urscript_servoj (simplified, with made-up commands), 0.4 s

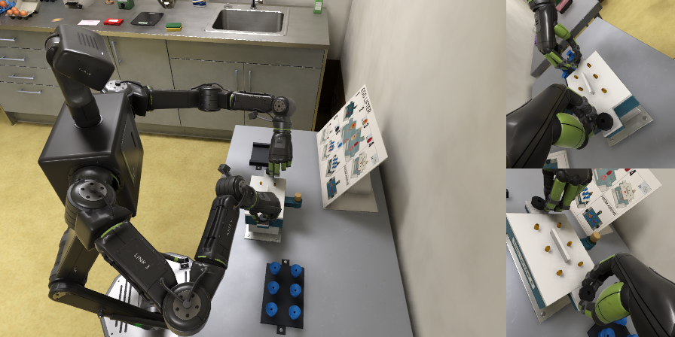R joints 66 50 -69 123 50 -77 53, 461 -140 120, -1 2 -100, 95 30 0, 19, tips 15 30 124, 24 64 126, 6 64 125, -10 43 56, -22 41 51. L joints 72 21 -61 66 99 -85 -68, 536 48 121, 5 -2 -100, 30 95 0, 0, tips 16 -49 120, 23 -57 125, 6 -51 123, -10 -43 56, -22 -42 51. Torso joints 450. Base. Camera 331 -748 938, 11 70 -70, 99 -15 1
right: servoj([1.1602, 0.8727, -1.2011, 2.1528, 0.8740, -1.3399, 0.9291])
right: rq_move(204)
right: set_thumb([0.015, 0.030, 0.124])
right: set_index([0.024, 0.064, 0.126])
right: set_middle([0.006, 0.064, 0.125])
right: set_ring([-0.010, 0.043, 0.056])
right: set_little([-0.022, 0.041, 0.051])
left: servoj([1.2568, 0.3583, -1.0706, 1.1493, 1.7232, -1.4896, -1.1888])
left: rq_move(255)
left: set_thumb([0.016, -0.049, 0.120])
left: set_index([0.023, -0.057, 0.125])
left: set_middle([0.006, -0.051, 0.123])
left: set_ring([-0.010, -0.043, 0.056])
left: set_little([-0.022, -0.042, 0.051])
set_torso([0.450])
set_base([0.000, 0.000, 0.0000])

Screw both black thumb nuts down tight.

right: servoj([1.1618, 0.8725, -1.1992, 2.1480, 0.8852, -1.3409, 0.9217])
right: rq_move(151)
right: set_thumb([0.015, 0.017, 0.124])
right: set_index([0.023, 0.077, 0.125])
right: set_middle([0.006, 0.076, 0.125])
right: set_ring([-0.010, 0.042, 0.058])
right: set_little([-0.022, 0.040, 0.052])
left: servoj([1.2579, 0.3580, -1.0720, 1.1435, 1.7213, -1.4954, -1.1921])
left: rq_move(135)
left: set_thumb([0.015, -0.014, 0.124])
left: set_index([0.024, -0.078, 0.125])
left: set_middle([0.007, -0.075, 0.125])
left: set_ring([-0.010, -0.040, 0.065])
left: set_little([-0.021, -0.040, 0.059])
set_base([0.000, 0.000, 0.0001])
